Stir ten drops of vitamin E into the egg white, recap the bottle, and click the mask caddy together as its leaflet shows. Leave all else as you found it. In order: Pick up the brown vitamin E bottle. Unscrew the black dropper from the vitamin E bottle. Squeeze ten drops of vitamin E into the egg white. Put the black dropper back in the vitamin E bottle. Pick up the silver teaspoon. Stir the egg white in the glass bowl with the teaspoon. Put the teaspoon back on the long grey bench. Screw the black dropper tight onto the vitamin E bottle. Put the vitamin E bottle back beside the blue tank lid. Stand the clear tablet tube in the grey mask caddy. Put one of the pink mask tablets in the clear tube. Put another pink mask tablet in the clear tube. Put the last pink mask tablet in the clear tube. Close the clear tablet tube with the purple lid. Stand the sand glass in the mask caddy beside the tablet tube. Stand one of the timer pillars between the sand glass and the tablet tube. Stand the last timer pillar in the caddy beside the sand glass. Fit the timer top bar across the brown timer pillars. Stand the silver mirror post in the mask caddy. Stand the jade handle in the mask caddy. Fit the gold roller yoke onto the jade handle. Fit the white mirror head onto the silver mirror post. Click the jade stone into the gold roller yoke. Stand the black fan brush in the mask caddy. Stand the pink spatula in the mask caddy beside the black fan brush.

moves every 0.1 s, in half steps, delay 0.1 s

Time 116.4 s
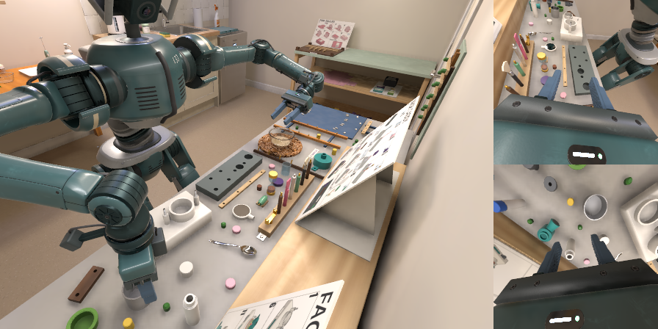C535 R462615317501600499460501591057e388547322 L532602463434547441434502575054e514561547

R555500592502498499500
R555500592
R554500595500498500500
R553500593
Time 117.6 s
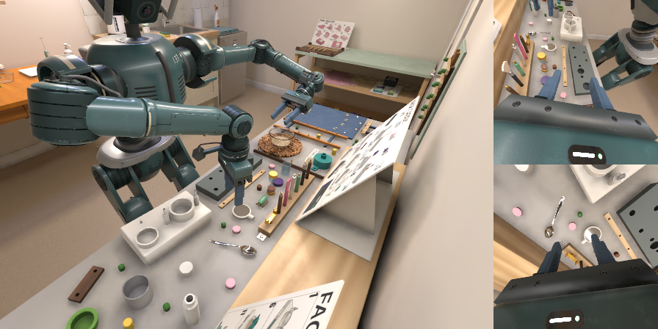C535 R499616379500600499457501590057e439541338 L532602463434547442435502576054e514561547

R555514592
R552518589500498500500 L500500500
R548518584
R536514563
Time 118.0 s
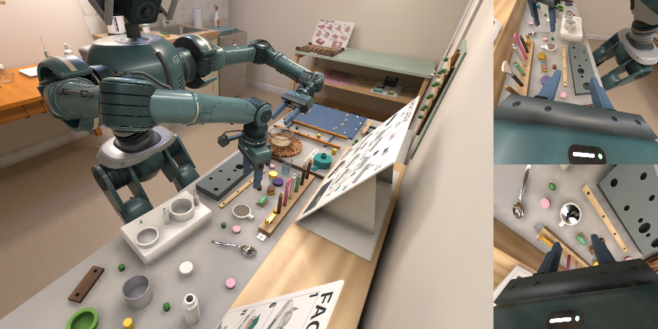C535 R512620402499600499456500590057e458545358 L532602463434547441434502576054e514561547

R523508540
R512504519
hold
hold
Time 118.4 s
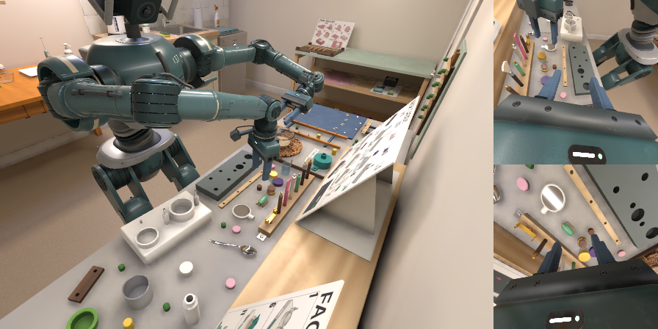C535 R516621410500600499456500590057e461546363 L532602463434547441434502576054e514561547

hold
hold
hold
B500503500
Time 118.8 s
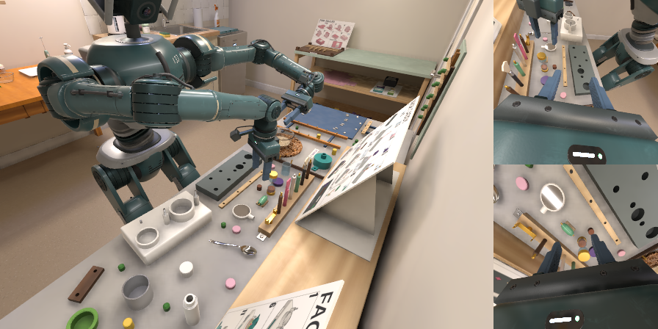C535 R517621410500600500456500590057e461546363 L532602463434547441434502576054e514561547

B500508500
B500515500
B500520500
B500525500
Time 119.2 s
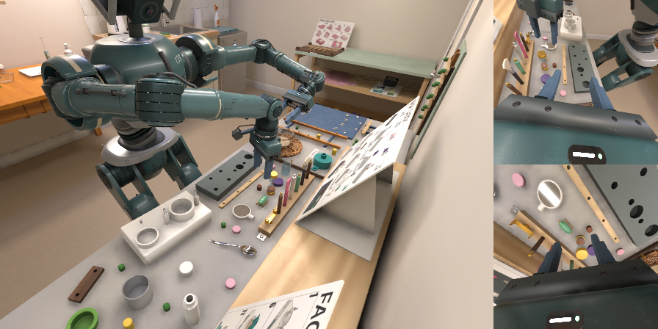C535 R518621413500600500456500590057e463546366 L534602466434547442434502576054e516561549

B499529500
B499532500
B500533500
B500534500
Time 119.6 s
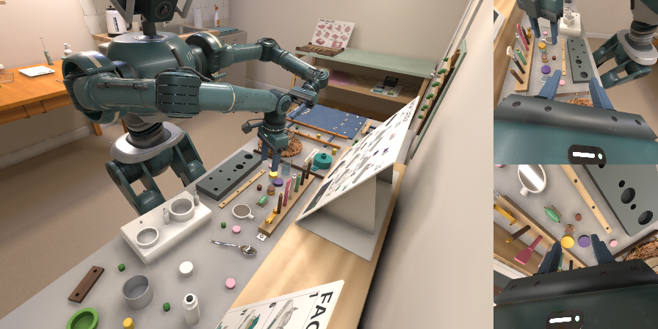C535 R526621425500600500456500590057e472546379 L542602478434547441434502576054e525561563

B499534500
B499533500
B500531500
B500527500
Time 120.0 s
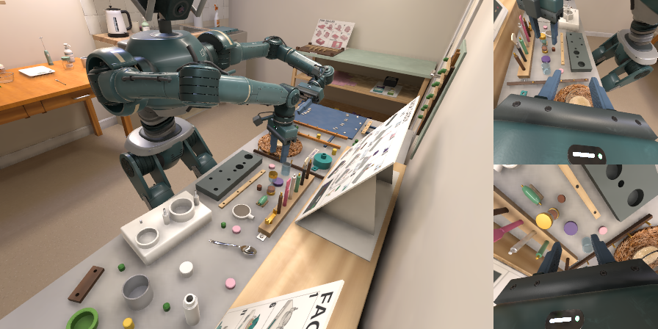C535 R533621436500600500456500590057e478546389 L549602489434547441434502576054e531561573

B500523500
B500518499
B500513499
B500507500
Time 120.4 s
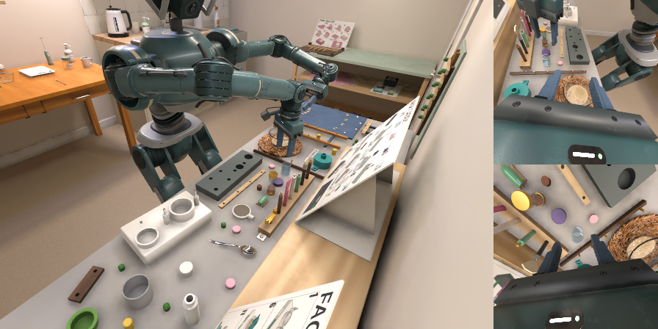C535 R539621445500600499456500590057e484546398 L555602498434547441435502576054e537561581

hold
hold
hold
hold
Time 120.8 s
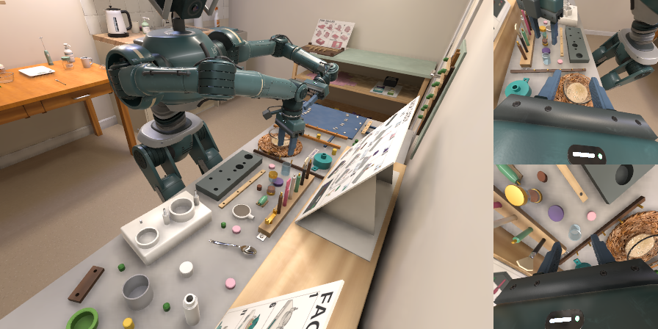C535 R540621446500600500456500590057e485546399 L556602499434547442435502576054e538561583

hold
R500512500
R500526497
R500544497
